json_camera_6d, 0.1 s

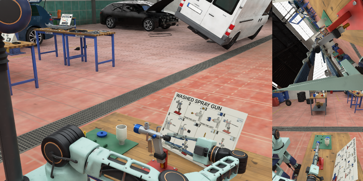R 149 209 1203, -79 -19 58, -25 97 -2, 24. Base. Camera 743, 0 -95 -31
{"arm": {"position": [0.149, 0.209, 1.203], "rotation": [0.557, 0.156, 0.816, -0.247, 0.969, -0.017], "gripper": 0.024}, "base": [0.000, 0.000, 0.000]}

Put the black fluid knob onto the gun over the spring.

{"arm": {"position": [0.148, 0.208, 1.205], "rotation": [0.557, 0.156, 0.816, -0.247, 0.969, -0.017], "gripper": 0.000}, "base": [0.000, 0.000, 0.000]}
